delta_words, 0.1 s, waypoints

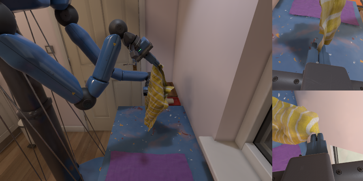R 83 214 645, 71 70 14, 71 -71 -4, 2. L 72 539 788, -3 47 -88, -100 5 6, 5. Base. Camera 1504, -2 48 87, 100 5 0

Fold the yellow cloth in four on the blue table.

R right 0 tipaway 0 open 1 L right 1 tipaway 0 close 1 B500500500
